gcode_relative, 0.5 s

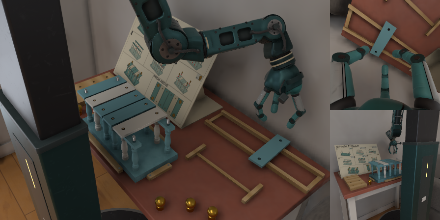R 432 -234 145, -1 0 -100, -8 100 0, 56, tips 0 -50 153, 25 14 152, -25 15 153. Base. Camera -295 -630 763, 50 60 -62, 77 -63 1

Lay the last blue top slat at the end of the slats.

G91 G1 X-0.1 Y0.9 Z-80.2 A0.0 B0.0 C0.0 S55.5
